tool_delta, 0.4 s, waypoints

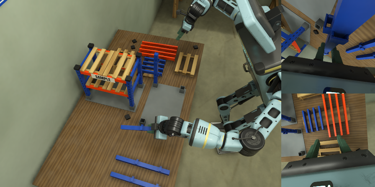R 207 964 1133, -42 91 3, 22 7 97, 54. L 5 1055 512, -54 77 33, -10 33 -94, 22. Base. Camera 1198, -4 82 57, 100 4 0

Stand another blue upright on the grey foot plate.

R500500500501501500500 L537391464511527449479 B500500500
